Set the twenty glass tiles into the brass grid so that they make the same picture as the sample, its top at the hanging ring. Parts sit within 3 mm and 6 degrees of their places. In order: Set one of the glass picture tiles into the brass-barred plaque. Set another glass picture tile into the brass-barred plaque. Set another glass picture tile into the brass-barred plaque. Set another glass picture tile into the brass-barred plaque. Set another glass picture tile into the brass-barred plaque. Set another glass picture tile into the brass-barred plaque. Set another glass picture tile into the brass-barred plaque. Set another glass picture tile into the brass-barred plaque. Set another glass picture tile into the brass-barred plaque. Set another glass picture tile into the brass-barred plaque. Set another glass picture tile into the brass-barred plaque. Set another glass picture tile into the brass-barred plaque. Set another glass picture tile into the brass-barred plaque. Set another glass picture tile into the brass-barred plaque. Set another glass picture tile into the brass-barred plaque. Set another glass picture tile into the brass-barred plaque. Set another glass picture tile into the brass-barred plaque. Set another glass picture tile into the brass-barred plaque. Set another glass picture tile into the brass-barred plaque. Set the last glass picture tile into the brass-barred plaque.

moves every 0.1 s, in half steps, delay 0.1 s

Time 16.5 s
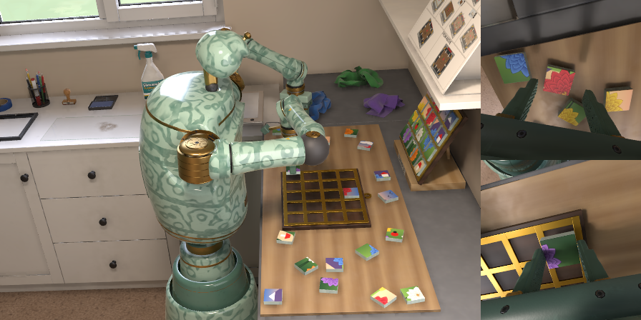C529 R520756685500600500503500600046e531698614 L529756766500600500590500456064e467680795

hold
L500500500
Le499508502
hold
hold
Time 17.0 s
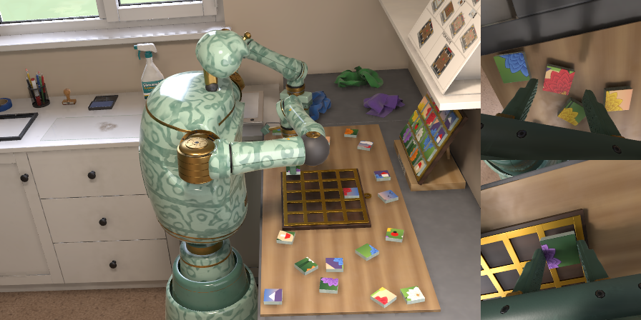C529 R520756685500600500503500600046e532698613 L529756765500600500590500455064e467681795

R499510502 L494518499
R499520502500498500500 L490534497
R499522502 L492540498
R499520502 L496538500
R500516500 L498526499
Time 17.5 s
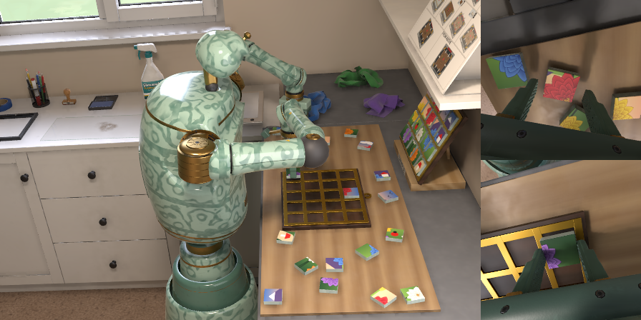C529 R520760685500600500503500600046e531700614 L528762765500600500590500456064e468682795

R498512499 L500512500500500500480
R498506499 L500504500
R500504500500500500503
hold
hold
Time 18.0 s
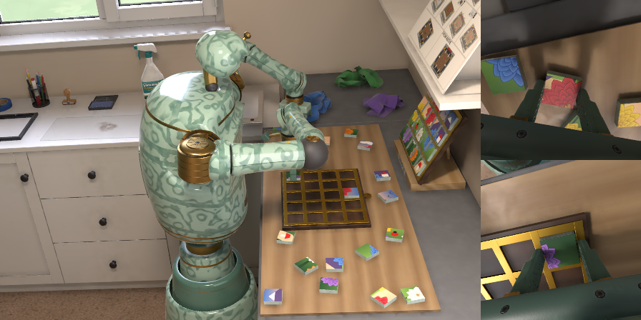C529 R520763686500600500503500600049e531702614 L528766765500600500590500456045e470683795

hold
R498484499 L498484499
R499468497500502500500e502488497 L499468497
R502460492500506500500 L501458487500494500500
R506462483500512500515 L504456470500484500500
R516476458500528500500 L509462442500470500500
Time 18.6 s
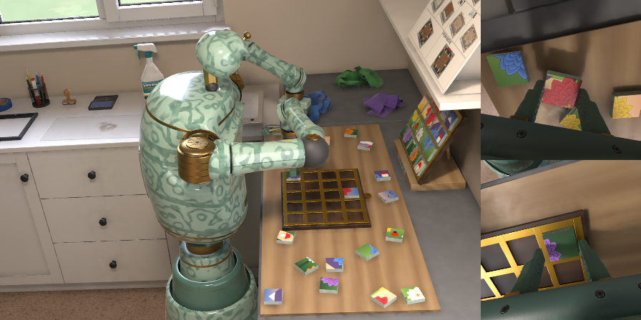C529 R520757685500600500505500600049e531700613 L528761764500600500590500457046e468681795

R529492433500546500500 L514470415499456502500
R540500407500564500500 L520482393499444502500
R547500388500578500500e497522389 L521494380499438502500
R548500382500584500500e488524385 L522500375499434502500
R549502380497584501500e478518389 L522500375499432502500e629588449
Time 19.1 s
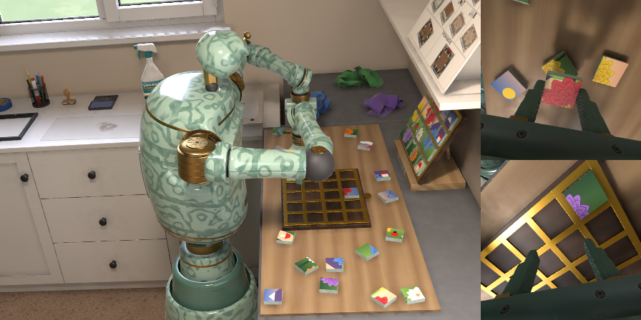C529 R528754668500600501544499590064e533701592 L533754744500600500600500493046e486693794

R549500380497584501500e469514393 L522498375500432500500
R549500380498584499500 L522498375502434501500
R548500377498584499500 L520498374499434502500
R549500380498584499500 L520498374499434502500
R548500382498584499500 L520498374499434502500
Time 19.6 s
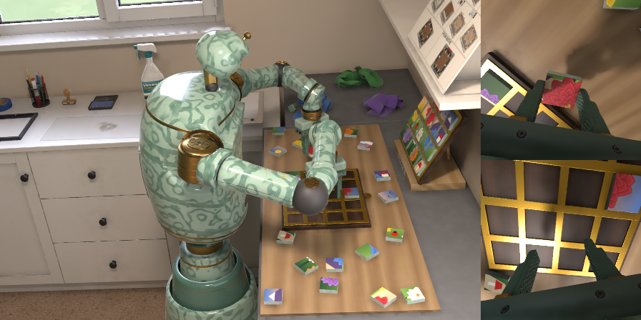C529 R544754632500600501598500522064e524705562 L540754706500600500582500558046e521710774

R548500382498582499500 L521500377500432500500e580496387
R549500380498582499500 L521500377500432500500e566494386
R548502382498582499500 L521502377497434501500e553490385
R542506395500574500500 L519504388497442501500e537490396
R536506410498564499500 L516506404497450501500e523492411
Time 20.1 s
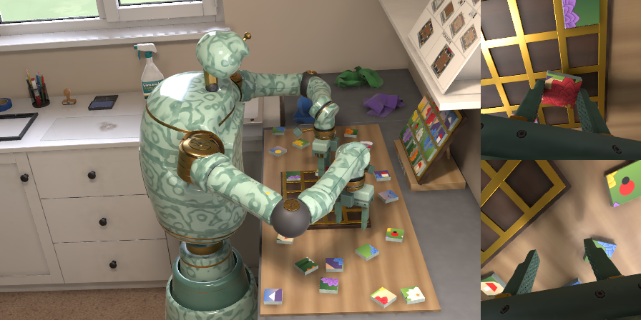C529 R557755603500600500588500452064e511706544 L546755676500600501538499592046e542708743

R525504436498546499500 L511506432498462499500e513496436
R516502463498526499500 L508504460498476499500
R507500485498510499500 L503500483
L500500496497496501500
R499498502500500500500
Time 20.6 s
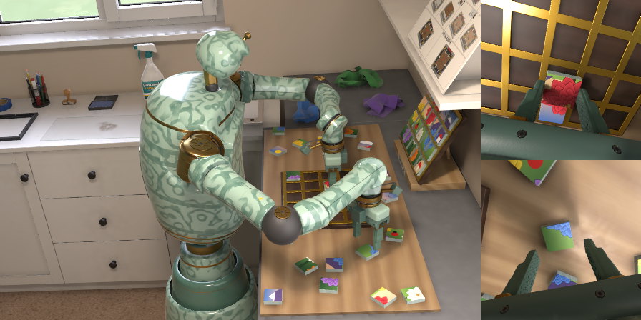C529 R565756584500600500558500418064e507707540 L550756656500600501504499600046e546706727

L499500502498500499500
hold
hold
hold
L498498499
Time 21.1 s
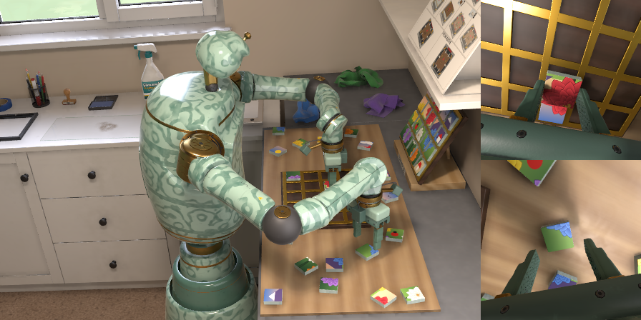C529 R565756584500600500557500418064e507707540 L550756656500600500503500600046e546706728

R499500502
R498498503
hold
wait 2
R501516503 L500510500500500496500
R502534508500502500500 L500522500501500494500
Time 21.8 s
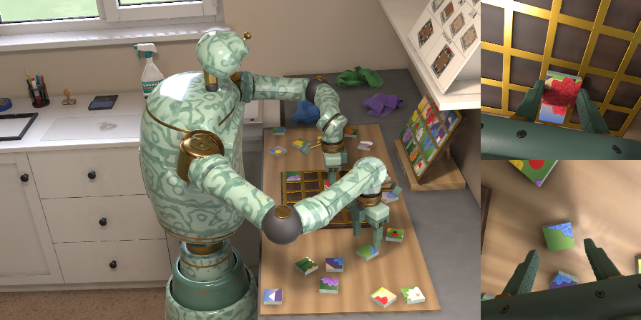C529 R564756585500600500557500418064e507707541 L550756656500600500503500600046e546706727

R503540507 L500526500500500496500
R501536503 L500524500
R499526502 L499518502501500498500
R498512499498500499480 L499512502
R498504499 L498506499
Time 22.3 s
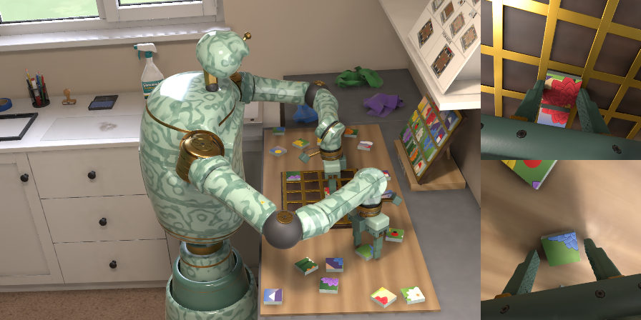C529 R565765586500600500557500418064e507712542 L550763656504600501503499600046e545710727

L498504499500500500503
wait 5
L499498502
hold
L499498502
hold
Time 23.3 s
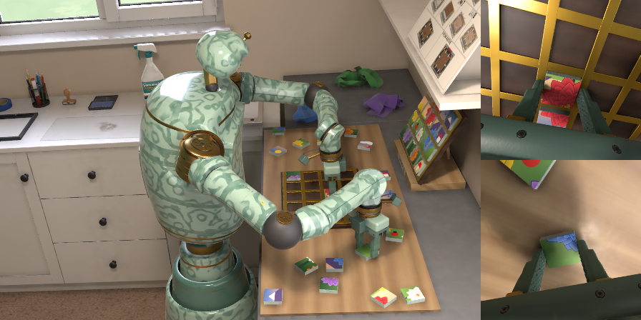C529 R565765586500600500557500418046e507712542 L550764656504600501503499600049e545711727

hold
R499486502 L500484500
R499470502e501492498 L500468500
R500456500 L504458500500506500500
R500454500 L514458499500514500515
R500462500 L535472496500528500500e501498494
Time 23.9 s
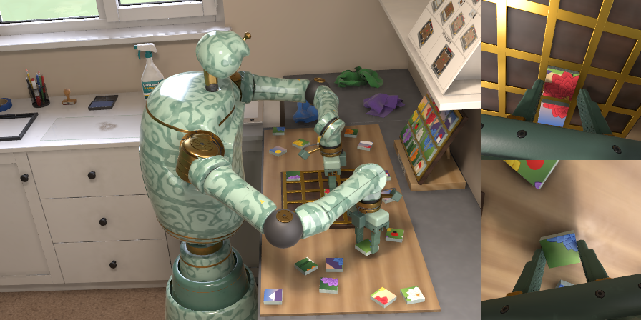C529 R565761586500600500557500418046e507710542 L551759656504600501504499600049e546707727

R499474502 L557490495502546501500e498520487
R492486509500494500500 L580500492501564503500
R482494522500486500500 L595500490501578503500
R467498543502472501500 L602502489500584500500
R452498564502458501500 L601504488498584499500
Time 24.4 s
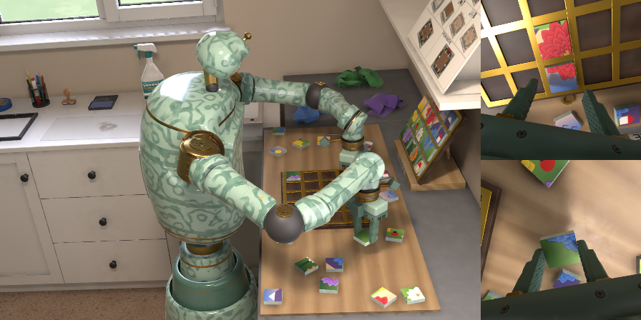C529 R563754588500600499561499421046e508707541 L569754654501600501552499586064e546710722

R438498579500448500500 L591508492499576497500
R430498589500442500500 L579510494499566497500
R427500594502440501500 L554508495501546498500
R427502594502440501500 L533504496501528498500
R435502585502444501500 L517500499499514497500
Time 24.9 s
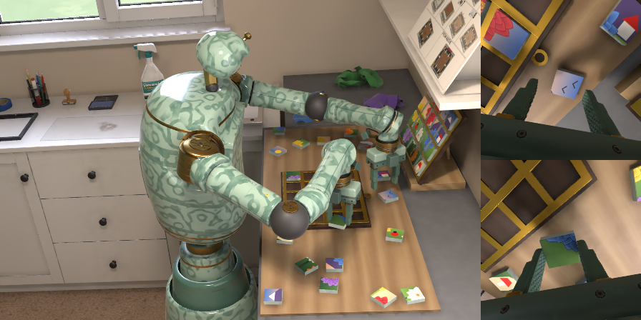C529 R546754609500600500591499459046e512707546 L591756653499600500593501537064e545712707

R445504572502452501500e529512541
R461504553502466501500 L500500500
R474502531502480501500
R487500513
R495500504500498500500
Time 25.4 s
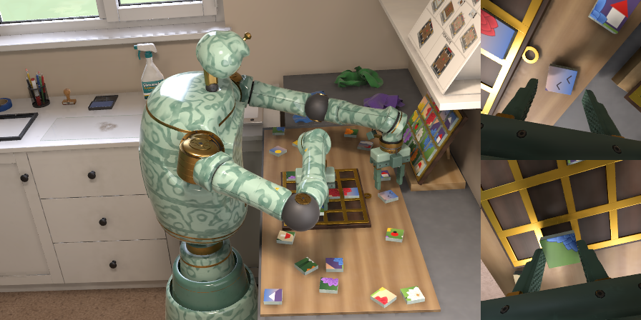C529 R533755626500600500600500496046e519709555 L593756653500600500595500531064e545712705

hold
hold
R502510501497500501500 L500516500500498500500
R502520501495500501500 L500534500500496500500
R502524501496500500500 L498540499
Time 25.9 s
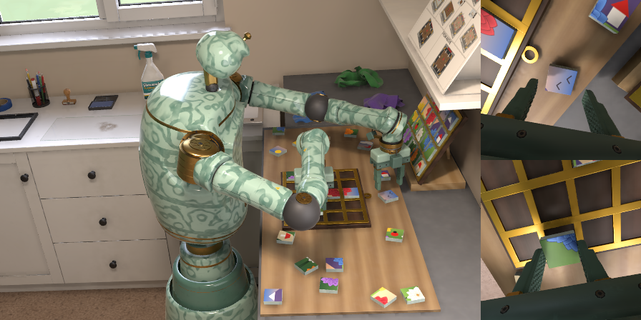C529 R533756626500600500600500497046e519709556 L593757653500600500595500532064e545712705

R500524500 L498536499
R497518501498500499500 L498524499
R499512502 L500512500500500500480
R499506502 L500504500
R498504499500502500503
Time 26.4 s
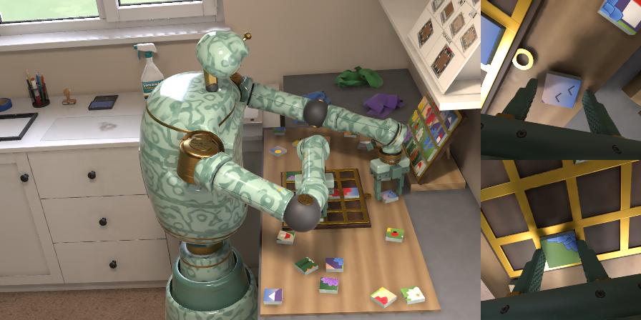C529 R533762626500600497600500497046e520711557 L593766652500600500594500533064e543716704

hold
R500500500
hold
hold
hold
R498484499 L499484502
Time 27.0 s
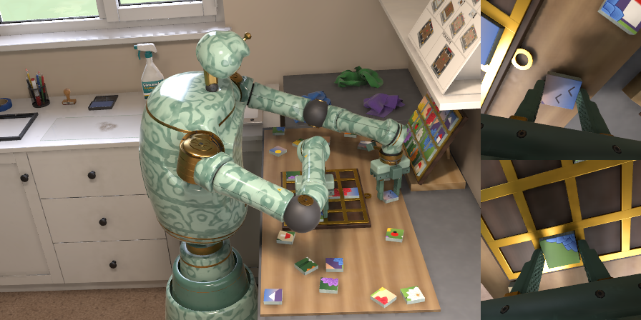C529 R533763626500600497600500496049e519712557 L593766652500600500594500533046e543716704

R498468499 L497468501
R496460495 L494458499
R490462482500500500515 L489456496500504500500
R480476455 L479460492500508500500
R466490428502500501500 L470470489500510500500
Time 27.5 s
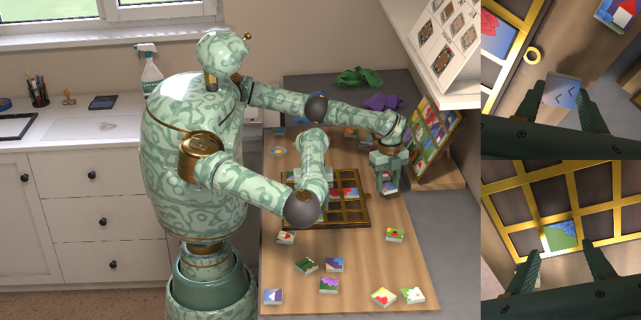C529 R532755623501600497600499496064e519707555 L592757652500600500595500531046e544713705

R455498400502502501500e416498407 L460482485500514500500
R449500380e387494397 L455492485500516500500
R449500371 L454498484500516500500e495516504
R451500368502502501500 L455498485500516500500
R453500364 L455500482500516500500
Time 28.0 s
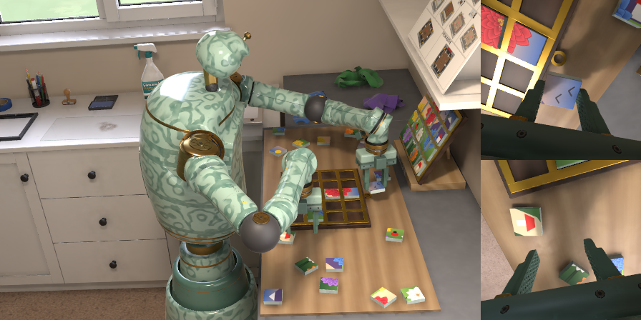C529 R520754593501600498600499495064e494704530 L581754647501600500598499518046e544714708

R450498362499502502500 L455500482500516500500
R439500370499502502500 L455500485499516502500
R430502376 L457500486501516503500
R433504390500502500500 L459504487502514501500
R446504407 L466506487500512500500
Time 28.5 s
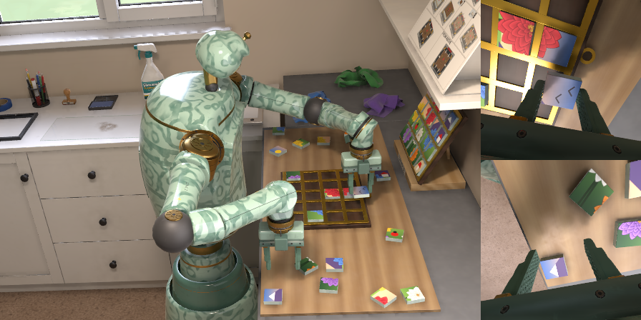C529 R505755558500600500600500493064e447692519 L569755643500600500600500503046e544716708

R463504433499502502500e433482518 L477506491500508500500
R480502460 L486504496500504500500
R493500481 L494500499499502502500
R497500493
R498500499500500500500
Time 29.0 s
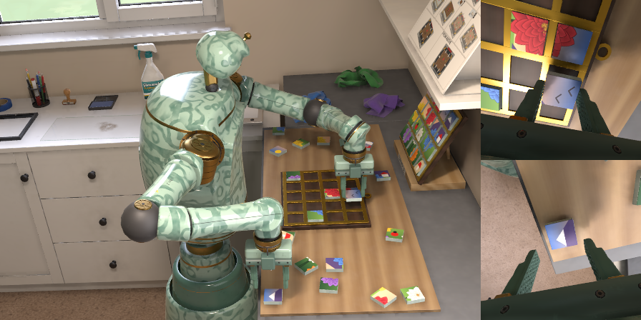C529 R498756544500600500600500492064e430686523 L565756641500600500600500497046e543717708

hold
R501502503 L500502500
R505518508 L500512500
R504534512 L499520502
R504540509 L499524502
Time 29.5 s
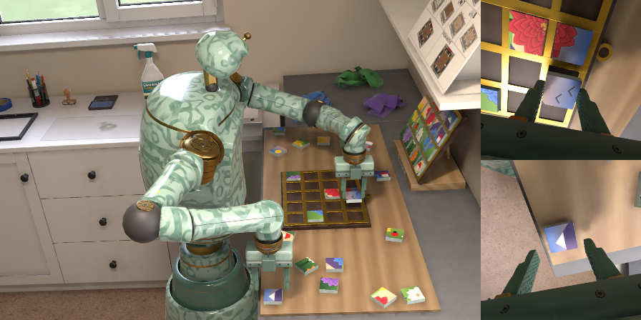C529 R499759545500600500600500492064e431687523 L565758641500600500600500497046e543718708

R501538505 L500524500
R499528502 L500520500
R499514502500500500480 L500512500
R499504502 L499506502
L499504502500500500503e494510499
